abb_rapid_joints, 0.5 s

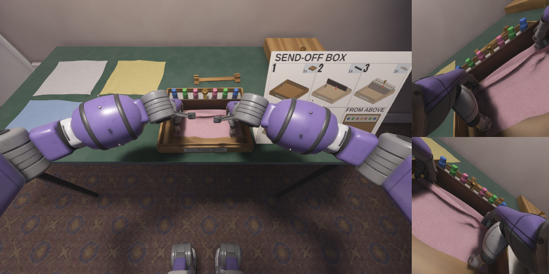R joints 74 37 -73 105 22 -73 69, 523 -96 802, 0 0 -100, 100 1 0, 77, tips 15 4 124, 21 93 125, 4 98 123, -12 90 122. L joints 77 38 -76 103 24 -71 70, 535 105 802, 0 0 -100, -100 -1 0, 76, tips 15 -5 124, 21 -95 123, 4 -97 123, -13 -89 121. Torso joints 428. Base. Head 0 58. Camera 157 0 1295, 53 0 -85, 0 -100 0
T_ROB_R: MoveAbsJ [74.3,37.1,-73.0,105.4,22.0,-73.2,68.6], vmax, fine, tool0;
T_ROB_R: g_MoveTo 76.8;
T_ROB_R: Set_thumb [15.0,3.5,124.3];
T_ROB_R: Set_index [20.9,92.6,124.5];
T_ROB_R: Set_middle [3.8,97.9,123.3];
T_ROB_R: Set_ring [-12.5,89.9,121.7];
T_ROB_L: MoveAbsJ [77.3,37.7,-75.6,103.1,23.6,-71.3,70.0], vmax, fine, tool0;
T_ROB_L: g_MoveTo 76.2;
T_ROB_L: Set_thumb [15.2,-4.7,124.0];
T_ROB_L: Set_index [21.0,-95.1,123.5];
T_ROB_L: Set_middle [4.2,-96.8,123.3];
T_ROB_L: Set_ring [-13.0,-89.0,121.2];
Set_torso [427.5];
Set_base [0.0,0.0,0.0];
Set_head [0.0,58.0];

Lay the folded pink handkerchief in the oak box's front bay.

T_ROB_R: MoveAbsJ [73.5,37.7,-73.1,107.0,21.3,-74.0,69.3], vmax, fine, tool0;
T_ROB_R: g_MoveTo 60.2;
T_ROB_R: Set_thumb [15.0,13.4,124.3];
T_ROB_R: Set_index [20.9,84.8,125.9];
T_ROB_R: Set_middle [3.7,91.6,124.9];
T_ROB_R: Set_ring [-12.5,84.8,121.7];
T_ROB_L: MoveAbsJ [77.5,38.5,-76.9,104.9,23.3,-71.8,71.5], vmax, fine, tool0;
T_ROB_L: g_MoveTo 63.8;
T_ROB_L: Set_thumb [15.2,-5.5,125.1];
T_ROB_L: Set_index [21.0,-87.8,125.5];
T_ROB_L: Set_middle [4.2,-87.4,125.0];
T_ROB_L: Set_ring [-12.8,-88.5,122.2];
